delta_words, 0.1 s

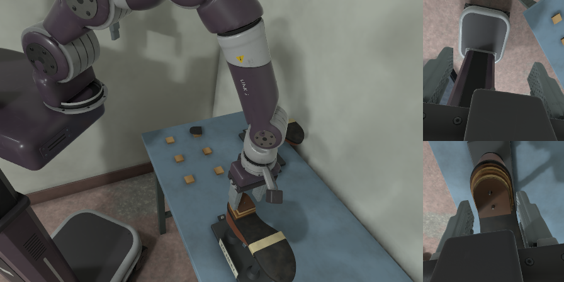R 129 532 371, 0 100 0, 91 0 42, 55. L -304 358 824, 0 100 0, 93 0 -36, 94. Base. Camera 730, 6 69 72, 100 -9 0

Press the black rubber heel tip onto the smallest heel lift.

R left 11 up 15 away 34 ccw 2 open 6 L right 0 tipaway 0 B500500500
